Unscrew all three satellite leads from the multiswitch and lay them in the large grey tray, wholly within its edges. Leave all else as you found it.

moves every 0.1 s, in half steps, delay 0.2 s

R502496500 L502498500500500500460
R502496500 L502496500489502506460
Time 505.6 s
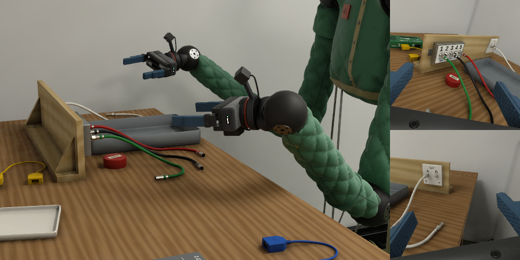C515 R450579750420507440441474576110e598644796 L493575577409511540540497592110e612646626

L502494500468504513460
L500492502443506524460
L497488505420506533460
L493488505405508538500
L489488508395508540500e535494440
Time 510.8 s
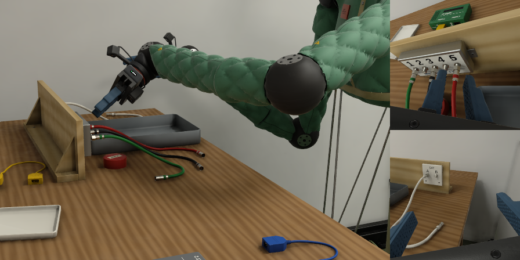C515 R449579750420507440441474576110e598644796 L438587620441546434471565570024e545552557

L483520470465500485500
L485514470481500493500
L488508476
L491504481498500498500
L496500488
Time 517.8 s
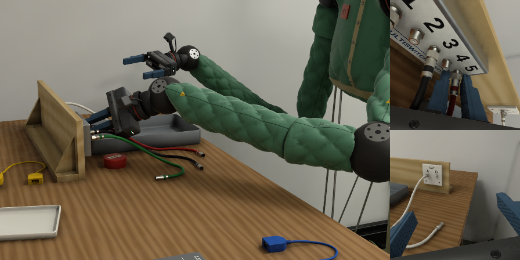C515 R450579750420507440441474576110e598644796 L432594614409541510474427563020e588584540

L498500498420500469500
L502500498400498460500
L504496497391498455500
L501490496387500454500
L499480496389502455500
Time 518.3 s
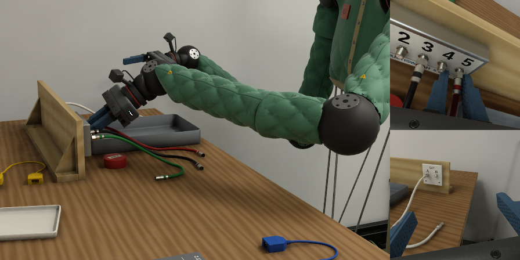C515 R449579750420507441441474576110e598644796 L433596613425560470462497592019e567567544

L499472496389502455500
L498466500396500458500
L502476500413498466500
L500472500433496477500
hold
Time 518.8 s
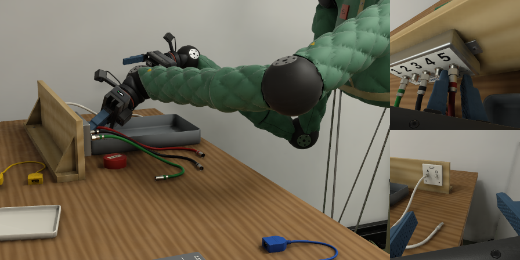C515 R449579749420507440441474576110e598644796 L433597611443542430479576562016e547553556

L498470502
hold
hold
L499474504470492501500
L498480502478494502500
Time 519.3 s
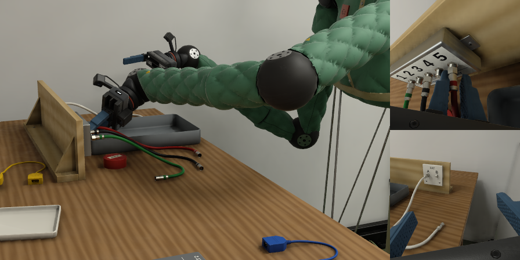C515 R450579749420507440441474576110e599644797 L433597611443542429484579560015e546552556

L500484502487494504500
L500490500491496506500
L502494500492498503500
L502496498492500503500
hold
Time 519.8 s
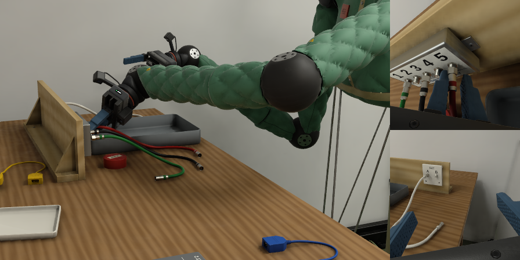C515 R450579750420507441441474576110e599644797 L433597611443547433483573566017e548553554

L502498498490498502497
hold
hold
hold
hold
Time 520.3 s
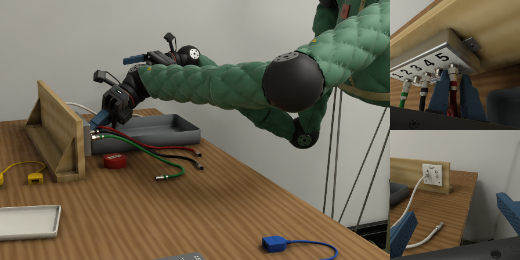C515 R450579750420507440441474576110e598644797 L433597611442547434483572567015e548553554

hold
L504498497498498502500
L504498497509500507500
L502498498515500508500
L504496497518498509500
L502498498517498507500
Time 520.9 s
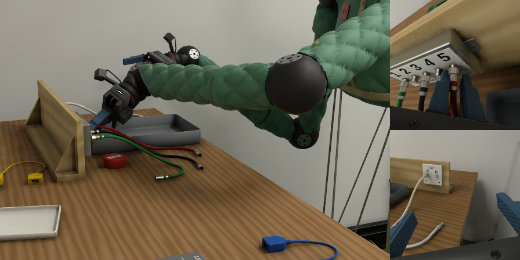C515 R450579750420507440441474576110e598644796 L433597612440551439481565573015e551555552

L502498500513498506500
L504498497507498503500
hold
hold
hold
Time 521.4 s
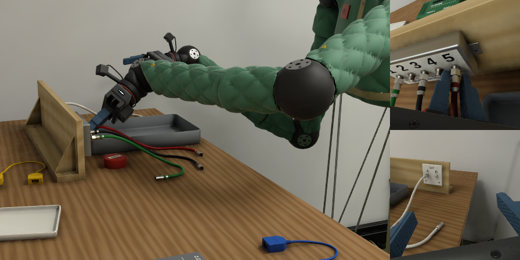C515 R450579750420507440441474576110e598644797 L433596612438554444477556579014e553556550

L506500499
L510500500
L516500501
L521500505
hold
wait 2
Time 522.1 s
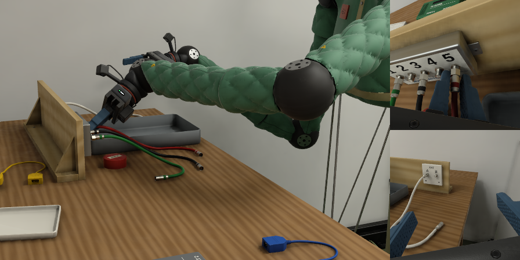C515 R449580750420507440441474576110e598644797 L433596612437554444478556579015e553556550

hold
hold
hold
hold
L500496498
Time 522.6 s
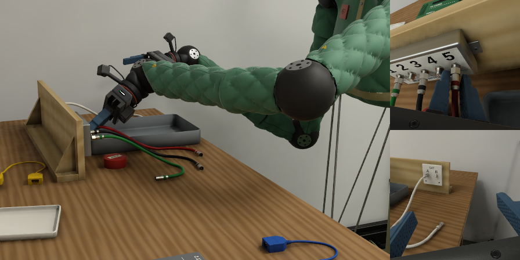C515 R450579750420507440441474576110e598644797 L434597612437554444478557579015e554556549

L487500496502500500500
L487496496511502504500
L494494499520500509500
L498490500529500514500
L498488502537500516500
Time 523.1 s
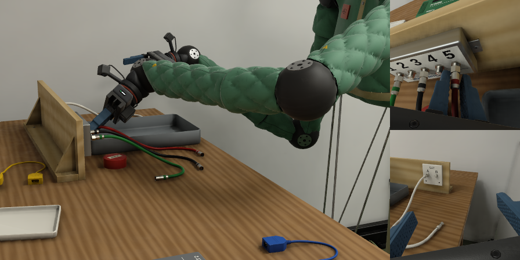C515 R449579750420507440441474576110e598644796 L433596612436556447477552582014e555557549

L500492502537500516500
L500494502535498516500
L500494502527490514500
L500494500520482513500
L502496502511486508500
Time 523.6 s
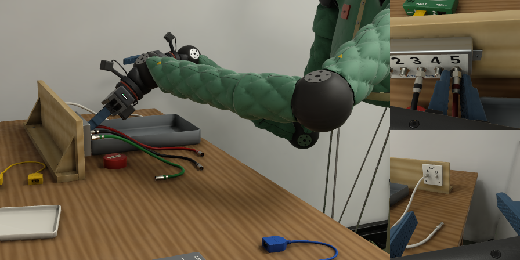C515 R450579750420507440441474576110e598644797 L433595613429560464470521593015e562563545

L502498502503494504500
hold
hold
hold
hold
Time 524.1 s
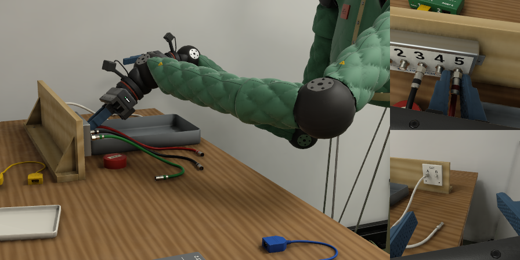C515 R450579750420507440441474576110e598644796 L433595613429559462462514591015e562565546

L502496502
L501494504
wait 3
L509496503500500500503
L515496504498500498500
L513496504482500491500
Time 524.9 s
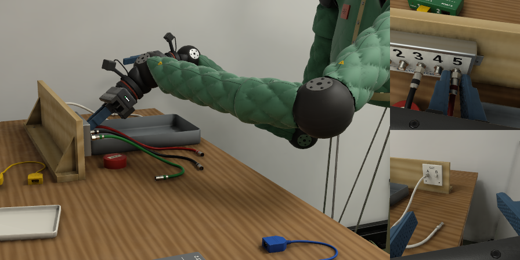C515 R450579750420507440441474576110e598644796 L433594613429559462462514591015e562564546

L506496501463500484500
L502496500443500477500
L499496496430500471500
L497494496424500468500
L495492495424498468500
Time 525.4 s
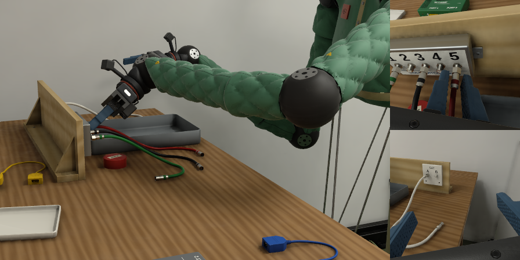C515 R450579750420507441441474576110e598644796 L434594613438552441468552579018e552558552

L495492495441498475500
L497494494459500483500
L501496496478500491500
hold
hold
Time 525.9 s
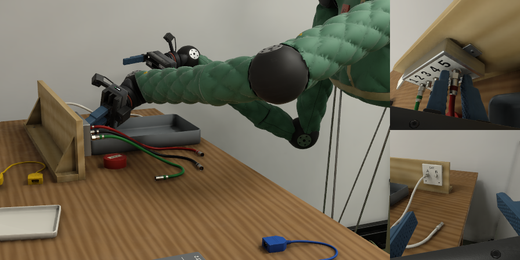C515 R450579750420507440441474576110e598644796 L433593612446529421481587545018e541550561

hold
hold
hold
L502500500
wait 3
L502496498509500505482
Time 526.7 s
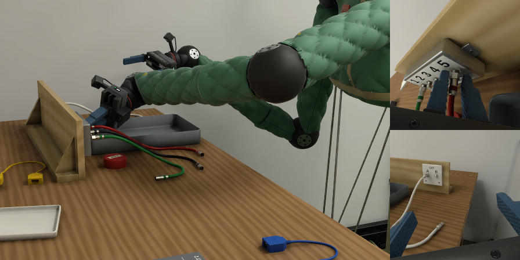C515 R450579750420507440441474576110e598644797 L433594612447529421481587545018e541550561

L500496498524500510500
L500498498552500522500
L500500500581500533500
L500502502598500541500
L500500502607500545500
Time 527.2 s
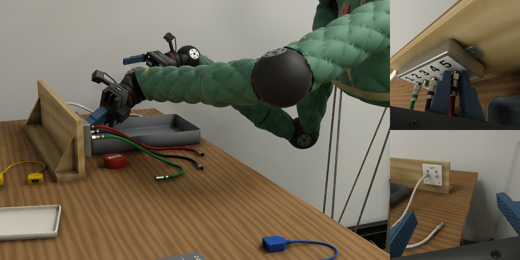C515 R450579750420507440441474576110e598644796 L432594612443543431473570566012e549556555

L501500504609498547500
L501498504609498547500
L501498504604496544500
L503496506602496542500
L505494505580496531500
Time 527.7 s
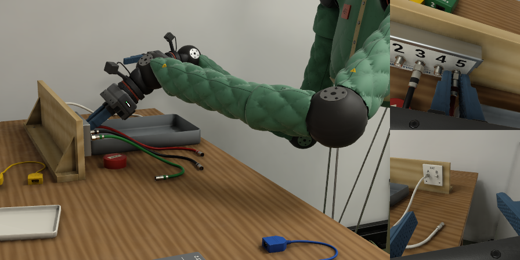C515 R450579749420507440441474576110e598644797 L432594613420558486464472589012e576574541

L507494505554498521500
L507496505528498512500
hold
L507496505502500500500
hold
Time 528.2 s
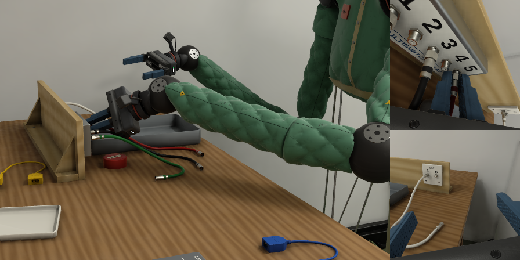C515 R449579750420507441441474576110e598644797 L432594614409539511475424561012e588586541

hold
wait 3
L502496502
hold
hold
hold
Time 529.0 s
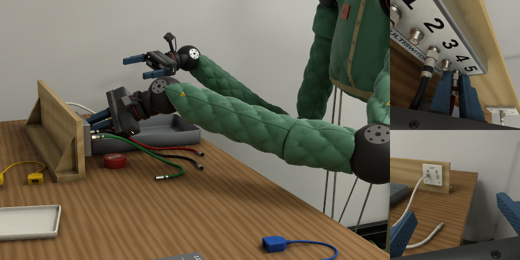C515 R450579750420507440441474576110e598644796 L432594614409540511475424560012e588586541

L502498502
hold
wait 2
L505498503496500499510
L509498503489500496505
L511498504469500487500
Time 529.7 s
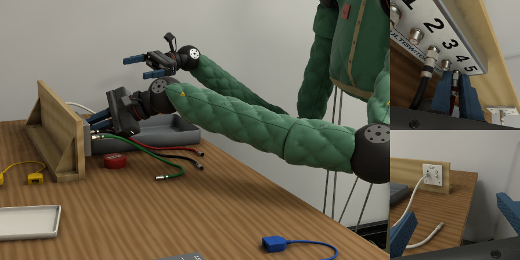C515 R450579750420507440441474576110e598644796 L432594614409540511475425561012e588585541

L511496502446500479500
L508498501422500468500
L506500499400498460500
L504496497389498455500
L504496497389500453500
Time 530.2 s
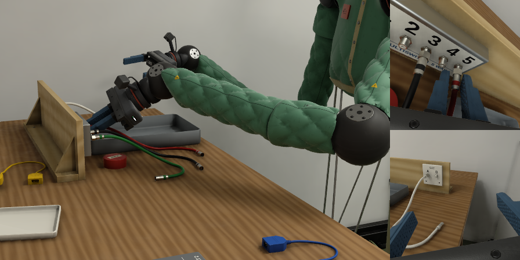C515 R450579750420507441441474576110e598644796 L434594614420557483463476590017e573572542

L503494493389500451500
L499492492391498453500
L495492493399496456500
L493492495415496461500
L497492496450496478500
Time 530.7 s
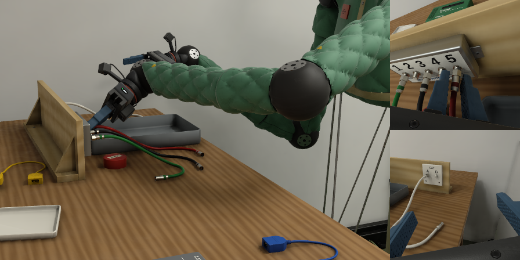C515 R450579750420507440441474576110e598644796 L433594612442541429474573563017e546554556

L502494498
L504496497498500498500
hold
hold
L500500500511500504483
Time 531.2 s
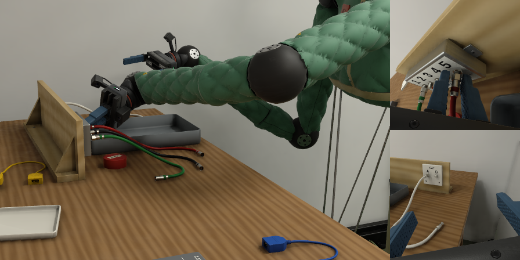C515 R450579750420507440441474576110e598644796 L433593612446529421482587545017e541550561

L500502500524500510500
L502502500552500522500
L502504502581500533500
L500504502598500543500
L500504502607498545500
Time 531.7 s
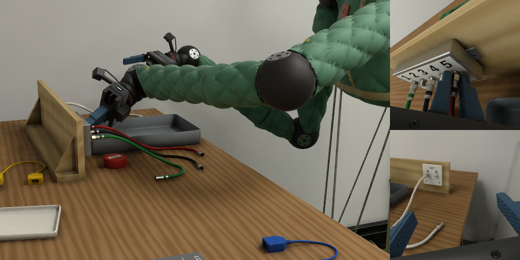C515 R450579750420507440441474576110e598644796 L432594612441547435471563572012e549556555

L501502504609498545500
L501500506607498545500
L501500506607498545500
L503498506600498540500
L505498507580498531500
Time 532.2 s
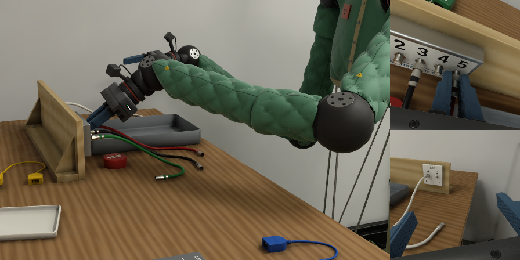C515 R450579749420507440441474576110e598644796 L432594614417556491465462586011e576575541

L507498507554498521500
L507498507528498510500
hold
hold
L502496502500500500500
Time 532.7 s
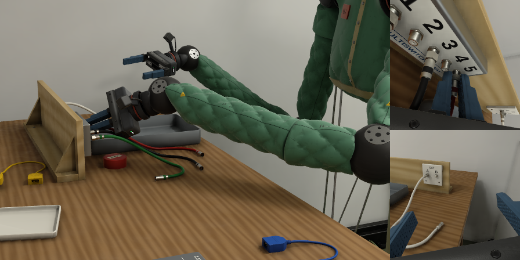C515 R449579750420507441441474576110e598644797 L432594614409539511475424561010e588586541

hold
hold
hold
L502496502
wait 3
L502496502500500500510
L507498503496500499507
L511498504489500496500
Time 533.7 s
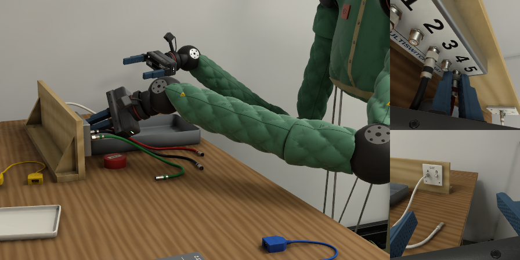C515 R450579750420507440441474576110e598644796 L432594614409539511475425561010e588586541

L513498504469500487500
L509498503448498478500
L506500501422498468500
L506500501400500460500
L506498497391500455500
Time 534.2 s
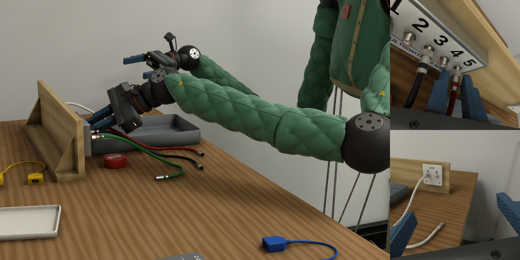C515 R450579750420507441441474576110e598644796 L434594614416553493466456583017e578576541

L503496495387500452500
L501494494386498450500
L499492492391498453500
L497492494397498456500
L495492493413496462500
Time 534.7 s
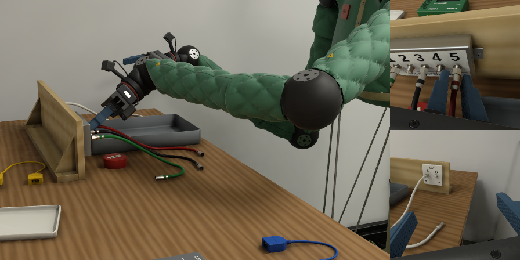C515 R449579750420507440441474576110e598644796 L434594613438549438469557576017e551558553

L495492495447496476500
L500494498480498491500
hold
hold
L502500500511500504483
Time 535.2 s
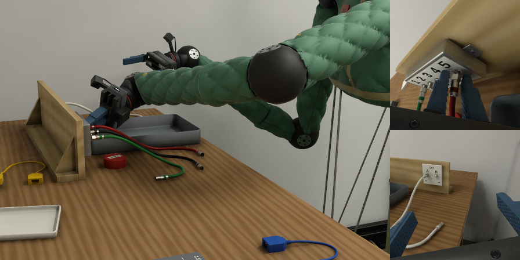C515 R450579750420507440441474576110e598644796 L433593612447529421481588545017e541551561

L500500500526500510500
L500500500552500522500
L502500502579500534500
L502504502598500543500
L501502504607500545500
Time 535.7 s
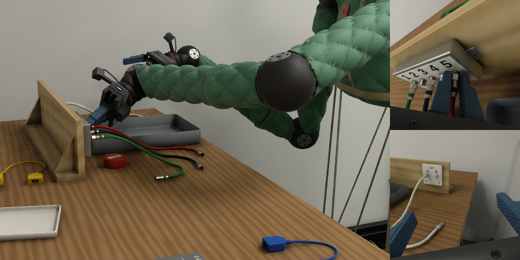C515 R450579750420507440441474576110e598644797 L432594612441547434471563572012e549557555

L501502504607498545500
L501498506609498545500
L501498506609498545500
L503496506602496542500
L507494505581496533500
